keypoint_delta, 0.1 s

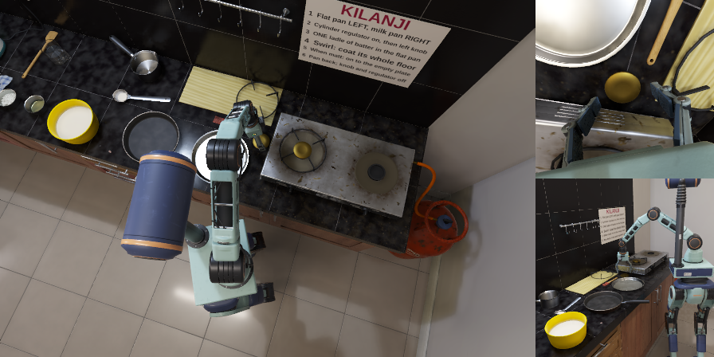R -37 1371 609, 19 98 5, -22 0 98, 102. Base. Camera 2244, 0 96 29, 100 0 0

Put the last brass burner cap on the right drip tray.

R500516498 B500500500
